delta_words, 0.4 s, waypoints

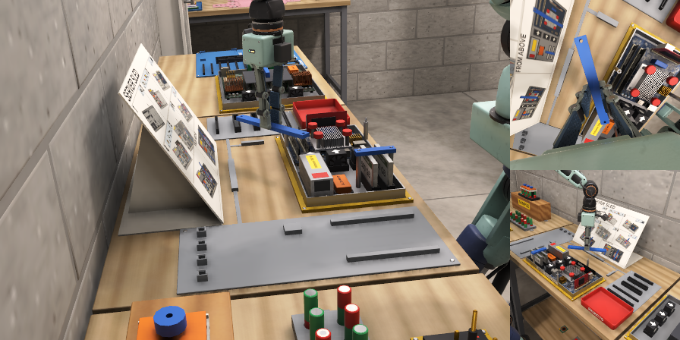R 10 399 1202, -2 100 0, 71 1 71, 21. Base. Camera 511, -2 40 92, 100 6 0

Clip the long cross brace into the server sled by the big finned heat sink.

R right 97 up 21 away 48 ccw 38 tipright 1 close 10 B500500500
